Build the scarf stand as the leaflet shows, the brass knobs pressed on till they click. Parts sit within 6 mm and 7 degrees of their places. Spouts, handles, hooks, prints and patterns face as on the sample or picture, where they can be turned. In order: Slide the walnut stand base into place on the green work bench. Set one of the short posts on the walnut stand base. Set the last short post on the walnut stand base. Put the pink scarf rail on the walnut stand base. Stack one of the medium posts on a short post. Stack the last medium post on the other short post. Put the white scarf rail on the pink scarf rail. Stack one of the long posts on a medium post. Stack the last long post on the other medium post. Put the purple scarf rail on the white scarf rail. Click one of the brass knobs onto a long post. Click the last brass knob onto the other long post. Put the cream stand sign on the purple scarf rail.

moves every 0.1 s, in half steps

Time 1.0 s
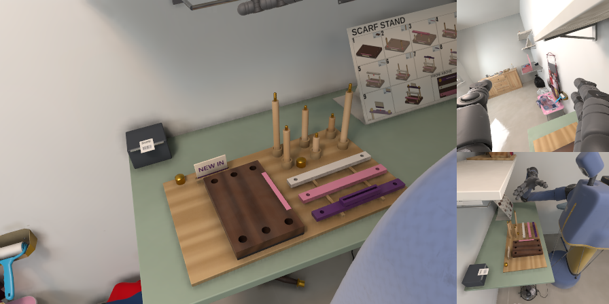C538 R508526377401506484488534593152t500408677i515590678m485590678e652601428

R497498497
B496503500
B485509500
B472517500
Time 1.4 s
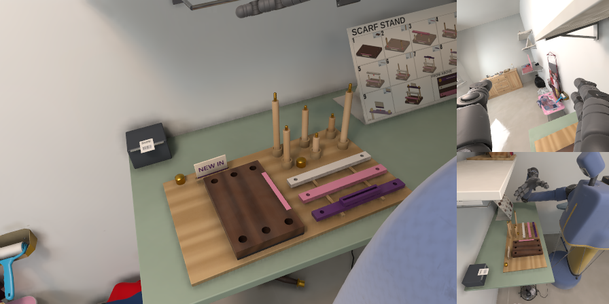C538 R506527373401506484487535593152t500408677i515590678m485590678e651601425

B462524500
B457527500
B457527500
B462524500
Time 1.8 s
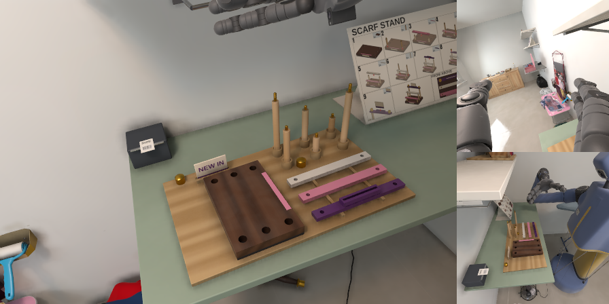C538 R497526351401506484487534593152t500408677i515590678m485590678e643601406

B472517500
B486509500
hold
hold
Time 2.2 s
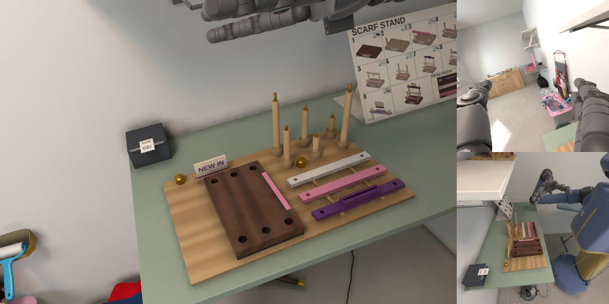C538 R496526347401506485488535593152t500408677i515590678m485590678e641602397

hold
hold
R497496489
hold
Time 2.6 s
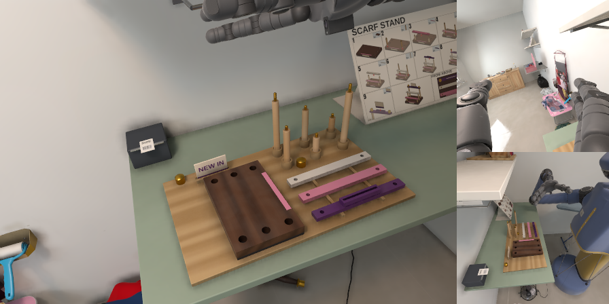C538 R496526346401506484488534593152t500408677i515590678m485590678e640601397

hold
hold
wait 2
Rt500497499i500503499m500503499
Rt500489493i500511494m500511494
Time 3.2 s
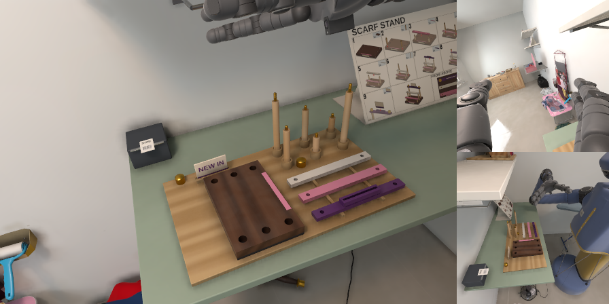C538 R496526346401506484487535593152t500407676i515591678m485591678e640601397

Rt500480487i500521488m500521488
Rt500478483i500524484m500524484
Rt500483486i500518487m500518487
hold
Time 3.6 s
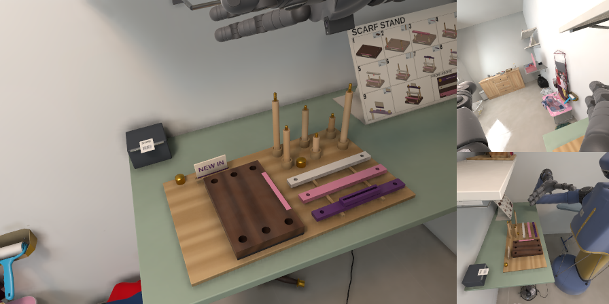C538 R496526346401506484487535593152t500385660i515614663m485614663e640601397

hold
hold
R498502499499502498500
R499508502498504494500
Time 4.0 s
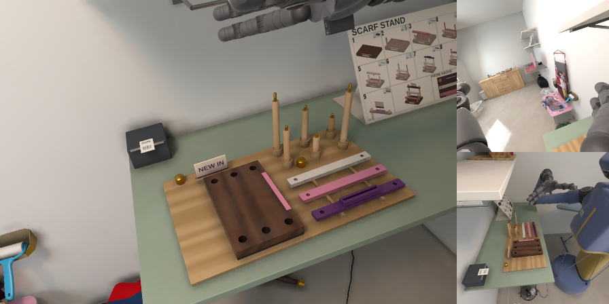C538 R496527346401507485488535593152t500381656i515618660m485618660e641601397

R498518507497508489500
R499528511497512482500
R498536515496516478500
R498544520492520475500
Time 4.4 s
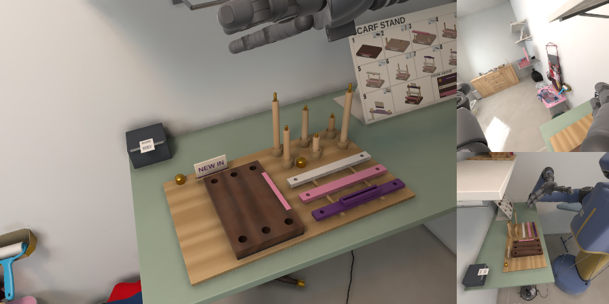C538 R496533349402517493500539592152t500381656i515618660m485618660e643592399

R498548521491522471500
R497548524493522469500e524398510
R497548524493522469500e531384505
R499548523493522469500e516392504
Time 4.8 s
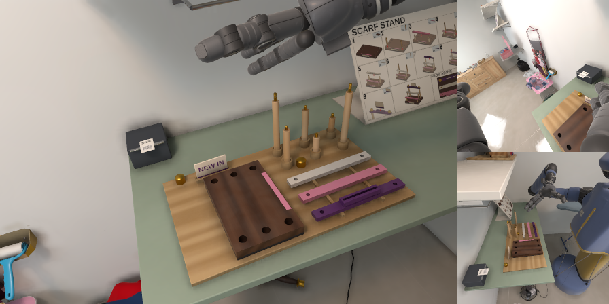C538 R496545355407537507523543587152t500381656i515618660m485618660e647572401

R498548521493522469500
R496548522493522469500e511376495
R497550524493522469500e522352483
R501548523493524469500e511354480
